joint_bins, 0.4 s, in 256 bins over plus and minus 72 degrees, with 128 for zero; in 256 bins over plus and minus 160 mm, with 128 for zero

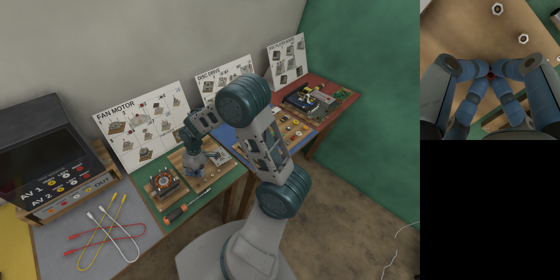R joints 54 -82 30 118 0 32 -80, 463 27 827, 0 0 -100, -31 95 0, 13, tips 0 -15 158, 16 0 158, 0 16 158, -15 0 158. Torso joints 592. Base. Camera 13 134 1562, 62 -24 -75, -37 -93 0

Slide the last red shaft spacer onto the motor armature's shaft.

128 128 125 128 128 130 128 15 128 128 128 128 128 128 128 128 128 128 128 128 128 128 128 128
